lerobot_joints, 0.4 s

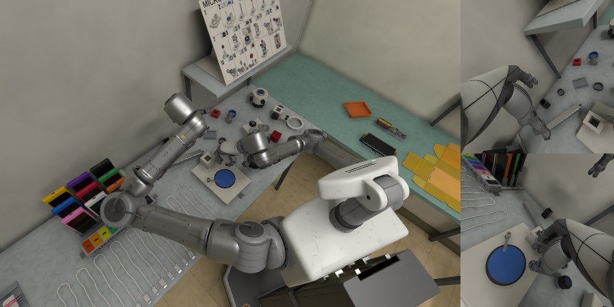R joints 60 17 -63 122 36 -89 56, 494 143 95, -1 3 -100, 71 70 1, 26, tips 15 30 134, 25 72 136, 7 71 135, -11 44 69. L joints 56 66 -26 126 65 -100 59, 609 290 280, 0 0 -100, -100 0 0, 104, tips 9 10 133, 26 -112 135, 7 -113 135, -11 -43 71. Torso joints 684. Base. Camera -1 379 995, 49 -25 -83, -36 -93 7
{"right_j1.pos": 59.8, "right_j2.pos": 17.5, "right_j3.pos": -62.6, "right_j4.pos": 121.9, "right_j5.pos": 36.3, "right_j6.pos": -89.1, "right_j7.pos": 56.2, "right_grip.pos": 25, "right_thumb_x.pos": 15.2, "right_thumb_y.pos": 29.7, "right_thumb_z.pos": 133.9, "right_index_x.pos": 25.3, "right_index_y.pos": 72.1, "right_index_z.pos": 135.5, "right_middle_x.pos": 7.0, "right_middle_y.pos": 71.5, "right_middle_z.pos": 135.2, "right_ring_x.pos": -10.6, "right_ring_y.pos": 44.4, "right_ring_z.pos": 69.3, "left_j1.pos": 56.1, "left_j2.pos": 65.7, "left_j3.pos": -26.5, "left_j4.pos": 126.2, "left_j5.pos": 64.8, "left_j6.pos": -99.5, "left_j7.pos": 59.2, "left_grip.pos": 100, "left_thumb_x.pos": 8.7, "left_thumb_y.pos": 10.1, "left_thumb_z.pos": 133.0, "left_index_x.pos": 25.8, "left_index_y.pos": -112.4, "left_index_z.pos": 134.9, "left_middle_x.pos": 6.5, "left_middle_y.pos": -112.6, "left_middle_z.pos": 135.3, "left_ring_x.pos": -10.7, "left_ring_y.pos": -43.1, "left_ring_z.pos": 71.3, "t1.pos": 683.6, "forward.pos": 0.0, "left.pos": 0.0, "turn_left.pos": 0.0}

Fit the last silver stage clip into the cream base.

{"right_j1.pos": 56.3, "right_j2.pos": 27.6, "right_j3.pos": -57.3, "right_j4.pos": 126.4, "right_j5.pos": 39.7, "right_j6.pos": -92.0, "right_j7.pos": 56.9, "right_grip.pos": 25, "right_thumb_x.pos": 15.1, "right_thumb_y.pos": 29.2, "right_thumb_z.pos": 133.9, "right_index_x.pos": 25.3, "right_index_y.pos": 72.7, "right_index_z.pos": 135.6, "right_middle_x.pos": 7.0, "right_middle_y.pos": 71.6, "right_middle_z.pos": 135.2, "right_ring_x.pos": -10.6, "right_ring_y.pos": 43.3, "right_ring_z.pos": 71.6, "left_j1.pos": 56.0, "left_j2.pos": 65.7, "left_j3.pos": -26.4, "left_j4.pos": 126.2, "left_j5.pos": 64.8, "left_j6.pos": -99.5, "left_j7.pos": 59.2, "left_grip.pos": 100, "left_thumb_x.pos": 8.8, "left_thumb_y.pos": 9.9, "left_thumb_z.pos": 133.1, "left_index_x.pos": 25.9, "left_index_y.pos": -112.5, "left_index_z.pos": 134.8, "left_middle_x.pos": 6.5, "left_middle_y.pos": -112.6, "left_middle_z.pos": 135.3, "left_ring_x.pos": -10.7, "left_ring_y.pos": -43.1, "left_ring_z.pos": 71.1, "t1.pos": 683.6, "forward.pos": 0.0, "left.pos": 0.0, "turn_left.pos": 0.0}
